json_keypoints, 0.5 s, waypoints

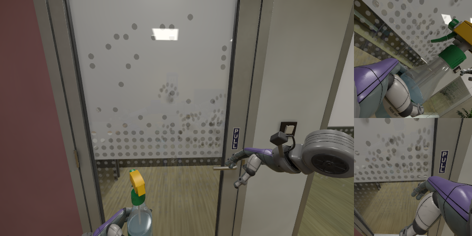R 533 -106 391, 3 61 -79, 100 -2 2, 79, tips 15 0 124, 24 94 126, 6 93 125, -10 40 66. L 438 170 235, 15 -98 -14, -99 -15 -1, 61, tips 15 -11 124, 21 -88 127, 4 -86 125, -13 -88 122. Base. Head 10 12. Camera 167 16 646, 96 17 -21, 17 -98 0
{"right": {"points": [529.9, -179.4, 486.0, 484.0, -105.5, 389.7, 582.5, -107.3, 391.8], "thumb": [15.0, -0.1, 124.1], "index": [23.5, 93.6, 125.5], "middle": [5.9, 93.4, 125.1], "ring": [-9.9, 40.5, 66.2]}, "left": {"points": [420.5, 287.7, 251.8, 397.9, 164.3, 234.6, 478.2, 176.1, 235.5], "thumb": [15.1, -11.0, 123.8], "index": [20.7, -88.4, 126.8], "middle": [3.7, -85.9, 124.9], "ring": [-12.8, -87.7, 121.6]}, "base": [0.0, 0.0, 0.000], "head": [0.175, 0.211]}

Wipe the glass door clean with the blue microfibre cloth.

{"right": {"points": [520.3, -163.7, 486.4, 485.8, -123.3, 368.1, 583.1, -134.4, 376.7], "thumb": [14.7, -0.3, 124.2], "index": [23.7, 94.2, 125.2], "middle": [5.9, 93.2, 125.1], "ring": [-9.9, 40.5, 66.3]}, "left": {"points": [375.6, 344.9, 220.4, 384.4, 222.0, 203.0, 446.9, 244.2, 203.7], "thumb": [19.4, -59.9, 107.8], "index": [20.7, -67.7, 126.7], "middle": [4.6, -65.1, 120.1], "ring": [-13.0, -80.1, 121.3]}, "base": [-0.1, -0.2, 0.000], "head": [0.174, 0.212]}
